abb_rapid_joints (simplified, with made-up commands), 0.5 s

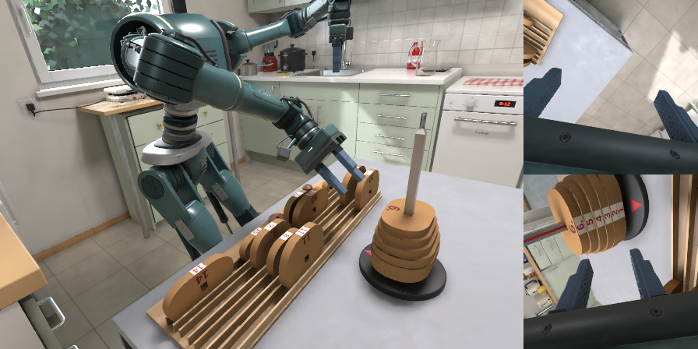R joints 87 51 -115 117 24 -76 19, 519 -270 146, 70 -29 -66, -60 25 -76, 45. L joints 104 40 -86 97 102 -102 58, 463 176 343, 0 0 -100, 0 100 0, 110. Torso joints 409. Base. Camera 517 -852 433, -29 86 -41, 96 28 -8
T_ROB_R: MoveAbsJ [87.4,51.0,-115.1,116.8,24.5,-76.4,19.1], v10, fine, tool0;
T_ROB_R: g_MoveTo 45.0;
T_ROB_L: MoveAbsJ [104.1,40.3,-86.0,96.7,102.5,-101.7,58.1], v10, fine, tool0;
T_ROB_L: g_MoveTo 110.0;
Set_torso [408.5];
Set_base [0.0,0.0,0.0];

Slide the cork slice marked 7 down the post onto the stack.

T_ROB_R: MoveAbsJ [91.6,51.1,-112.5,118.1,51.6,-74.0,10.5], v150, fine, tool0;
T_ROB_R: g_MoveTo 37.0;
T_ROB_L: MoveAbsJ [104.3,40.2,-85.9,96.7,102.6,-101.8,58.1], v10, fine, tool0;
Set_torso [407.1];
Set_base [-0.1,0.0,0.0];
